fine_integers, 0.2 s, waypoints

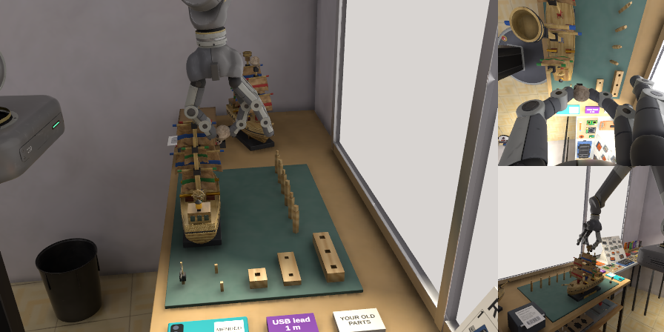R 503 129 297, 6 1 -100, 99 11 6, 22, tips 0 -24 176, 30 95 176, 0 21 178, -30 95 176. Base. Camera 598 -830 668, -4 90 -43, 100 3 -3
50284,12911,29725,20716,23107,635,2168,0,-2408,17559,3034,9519,17646,0,2090,17762,-3034,9468,17592,0,0,0

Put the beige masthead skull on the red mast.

49725,17316,32612,20739,23157,455,727,0,-1046,17078,3034,9505,17656,0,11,16976,-3034,9547,17579,4,3,0
